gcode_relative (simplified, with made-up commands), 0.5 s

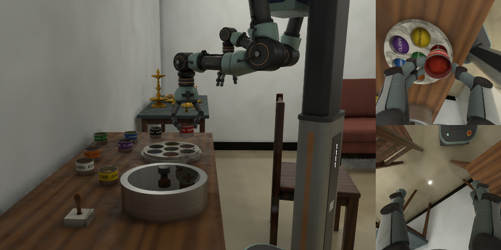R 433 -238 233, 0 0 -100, 0 100 0, 126, tips 0 -75 146, 12 74 147, -12 74 147. L 303 252 112, -1 0 -100, -66 -75 0, 45, tips 0 31 145, 12 -31 147, -12 -31 147. Base. Camera -468 1193 373, 62 -76 -21, -78 -63 -1

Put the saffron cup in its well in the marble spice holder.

T2 G91 G1 X-2.9 Y2.4 Z-13.7 A0.0 B-0.4 C-4.6 S30.8
